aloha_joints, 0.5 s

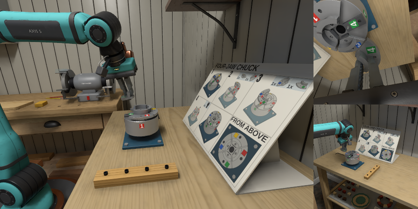R joints 9 -14 108 24 78 -93, 552 15 1024, 18 38 -91, -97 19 -12, 12. Camera 646 -569 1134, 2 96 -28, 100 -3 -4
[0.154, -0.237, 1.892, 0.425, 1.370, -1.618, 0.11]

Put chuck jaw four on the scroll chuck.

[0.244, -0.157, 1.881, 0.423, 1.455, -1.951, 0.00]
